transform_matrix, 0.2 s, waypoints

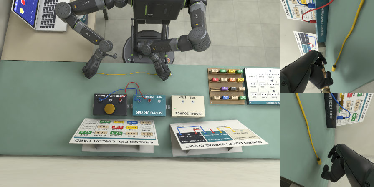R 440 -440 856, 2 -77 -64, 100 0 4, 15, tips 17 26 107, 17 68 108, 6 43 74, -10 40 66, -21 39 60. L 440 86 851, 3 76 -65, -100 1 -3, 14, tips 17 -26 107, 17 -68 108, 6 -43 74, -10 -40 66, -22 -39 60. Base. Camera 899 -122 2066, -26 2 -97, -1 100 3
right matrix: 0.028 0.999 0.021 0.440 0.640 -0.002 -0.768 -0.440 -0.768 0.035 -0.640 0.856; gripper: 0.015; thumb: 0.017 0.026 0.107; index: 0.017 0.068 0.108; middle: 0.006 0.043 0.074; ring: -0.010 0.040 0.066; little: -0.021 0.039 0.060
left matrix: 0.015 -0.999 0.032 0.440 -0.646 0.015 0.763 0.086 -0.763 -0.033 -0.645 0.851; gripper: 0.014; thumb: 0.017 -0.026 0.107; index: 0.017 -0.068 0.108; middle: 0.006 -0.043 0.074; ring: -0.010 -0.040 0.066; little: -0.022 -0.039 0.060
base: 0.000 0.000 0.000

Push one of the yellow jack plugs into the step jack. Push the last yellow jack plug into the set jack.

right matrix: 0.028 0.999 0.021 0.438 0.640 -0.002 -0.768 -0.442 -0.768 0.035 -0.640 0.851; middle: 0.006 0.044 0.075; ring: -0.010 0.041 0.065; little: -0.021 0.039 0.059
left matrix: 0.015 -0.999 0.032 0.440 -0.646 0.015 0.763 0.086 -0.763 -0.033 -0.646 0.851; ring: -0.010 -0.041 0.066; little: -0.021 -0.039 0.060
